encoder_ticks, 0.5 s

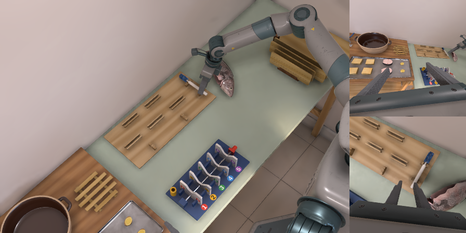R joints 95 42 -117 83 -81 54 28, 712 -293 89, 15 17 -97, 18 -97 -14, 39. L joints -10 53 48 136 -93 85 22, 456 444 311, 71 -37 -60, -19 -92 35, 128. Torso joints 761. Base. Camera 158 713 1619, 32 -45 -84, -84 -54 -3
3126,2529,721,2993,1129,2667,2364,39,1932,2648,2598,3590,988,3020,2299,128,761,0,0,2048

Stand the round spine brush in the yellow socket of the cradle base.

3087,2351,712,2619,1243,2841,2376,39,1931,2646,2599,3591,987,3020,2297,128,762,0,0,2048
